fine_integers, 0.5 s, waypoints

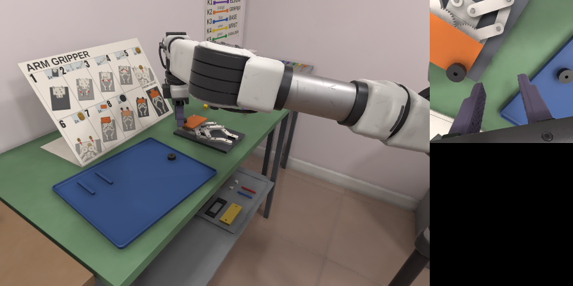R 842 -81 82, 0 0 -100, -72 69 0, 40. Base. Camera 362 499 467, 43 -73 -53, -85 -53 4
84206,-8072,8205,-12293,28906,49,4022,0,0,0

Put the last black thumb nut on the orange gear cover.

82050,-3522,7519,-20379,23906,-20,4022,-7,1,0
